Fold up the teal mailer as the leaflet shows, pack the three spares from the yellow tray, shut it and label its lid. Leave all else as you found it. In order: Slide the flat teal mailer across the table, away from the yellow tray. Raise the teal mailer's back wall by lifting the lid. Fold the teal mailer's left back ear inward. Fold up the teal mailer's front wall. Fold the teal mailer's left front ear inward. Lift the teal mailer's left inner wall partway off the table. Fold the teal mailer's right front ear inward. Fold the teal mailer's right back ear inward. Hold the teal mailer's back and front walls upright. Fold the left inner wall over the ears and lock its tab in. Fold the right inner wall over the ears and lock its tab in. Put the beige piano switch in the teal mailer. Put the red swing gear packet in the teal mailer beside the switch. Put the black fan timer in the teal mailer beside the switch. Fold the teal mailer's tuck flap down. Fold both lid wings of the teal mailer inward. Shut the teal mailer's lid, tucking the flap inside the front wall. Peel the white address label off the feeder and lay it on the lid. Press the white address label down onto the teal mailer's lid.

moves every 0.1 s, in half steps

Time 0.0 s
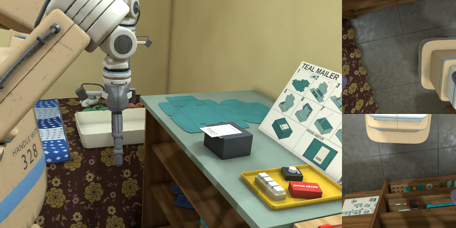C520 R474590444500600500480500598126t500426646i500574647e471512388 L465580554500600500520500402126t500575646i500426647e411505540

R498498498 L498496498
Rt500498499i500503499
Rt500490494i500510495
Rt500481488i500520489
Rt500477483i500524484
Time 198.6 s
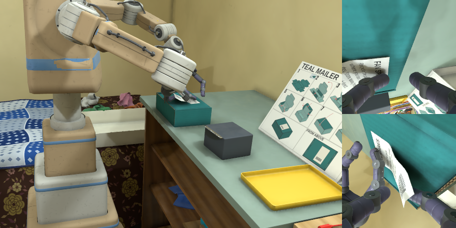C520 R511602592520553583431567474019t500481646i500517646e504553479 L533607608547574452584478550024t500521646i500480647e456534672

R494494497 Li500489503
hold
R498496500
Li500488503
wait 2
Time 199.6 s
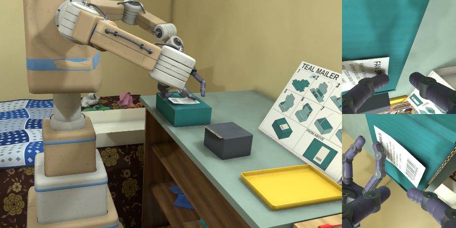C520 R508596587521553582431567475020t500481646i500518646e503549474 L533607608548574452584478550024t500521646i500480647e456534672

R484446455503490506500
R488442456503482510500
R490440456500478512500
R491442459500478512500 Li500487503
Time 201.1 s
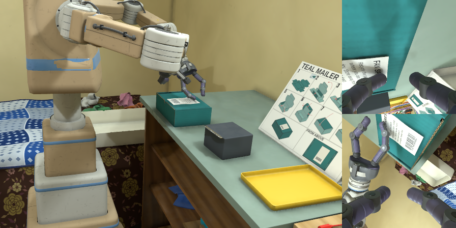C520 R504580574502552586429561464020t500481646i500518646e497536459 L533606609547574453584478550032t500521646i500473649e457534672

L479474493
L463482489i500505498
L455490486i500510497
L459498487i500510497e492494511
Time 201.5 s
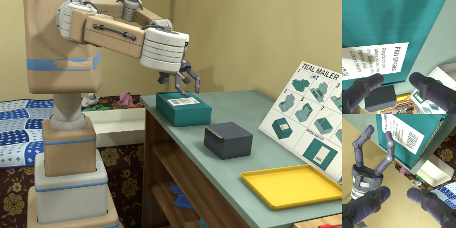C520 R504580574502552586429561464020t500481646i500518646e497536459 L526603606548574453584478550029t500521646i500475647e455531675

L475508493i500506499
L490518497
L496522499
L498520502i500501500
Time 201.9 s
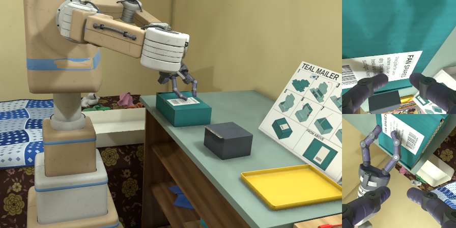C520 R504580574502552586429561464020t500481646i500518646e497536459 L524607605547574453584478550025t500521646i500479646e454533675

L496512501
L497504504
L499490504
L496474503i500498501
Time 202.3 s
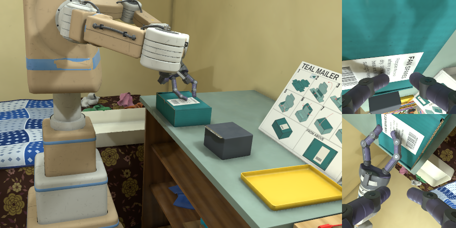C520 R504580574502552586429561464020t500481646i500518646e497536459 L524607605547574453584478550024t500521646i500480646e454533675

L480472495
L463482489
L455492486
L459498487
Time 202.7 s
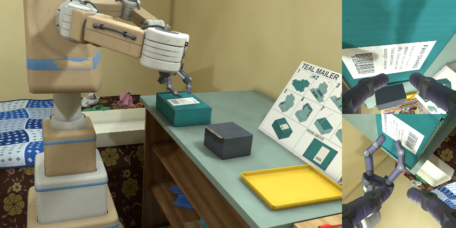C520 R504580574502552586429561464020t500481646i500518646e497536459 L517604603548574453584478550025t500521646i500479647e453531678

L473508490
L488518496
R498498502 L496522499
L498520502
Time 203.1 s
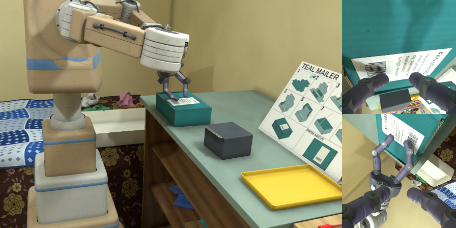C520 R504580574502552586429561464020t500481646i500518646e497536459 L515608602547574453584478550025t500521646i500480646e453534678

L498512502
hold
hold
hold
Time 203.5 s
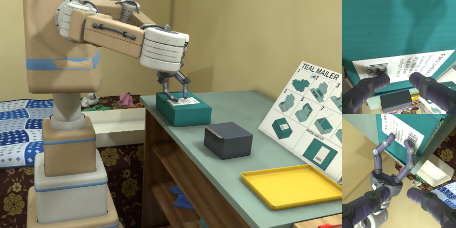C520 R504580574502552586429561464020t500481646i500518646e497536459 L515608601547574452584478550023t500521646i500481645e453535678

L499480506i500498502e502482498
R498496500 L497456508i500497502e497466508
R493486489500496502500 L481440522i500499500e482458526
R491478479499494504500 L461434539e466456542
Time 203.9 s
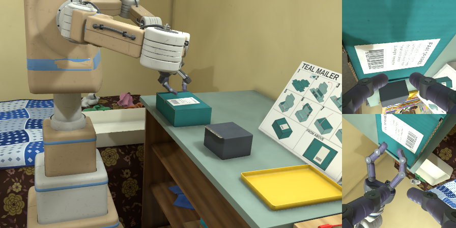C520 R504579573499552586429560463020t500481646i500518646e496536458 L513599605548574453584478550025t500521646i500479647e451529680

R489474474499492504500 L453432548e453456550
R491474475501492504500 L453434550i500501500e449460548
R493474475501492504500 L455438551e443460547
R495478475499494504500 L458442547e447466537
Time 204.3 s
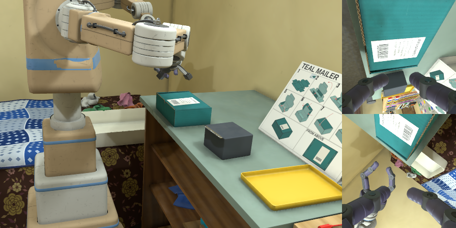C520 R502574567493551586429558460020t500481646i500518646e492533453 L503586616548574453584478550025t500521646i500480647e440520691

R494484485499496504500 L472460531e462476525
R497492496
hold
hold
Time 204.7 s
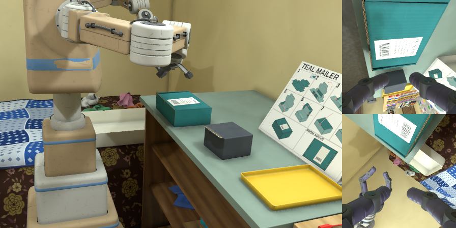C520 R502573566492551586429557459020t500481646i500518646e491532452 L501583618547574453584478550024t500521646i500480647e435517694

hold
hold
hold
hold
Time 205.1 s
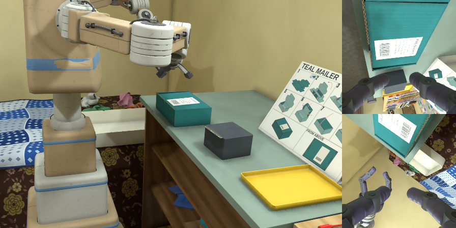C520 R502573566492551586429557459020t500481646i500518646e491532452 L501583618547574453584478550024t500521646i500480647e435516694

hold
hold
hold
hold
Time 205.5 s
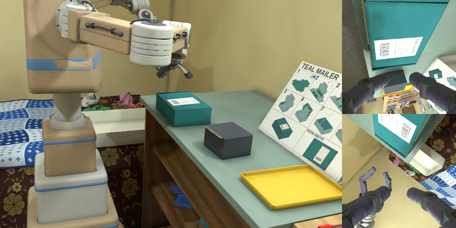C520 R502573566492551586429557459020t500481646i500518646e491532452 L501583618547574453584478550024t500521646i500480647e435516694

done
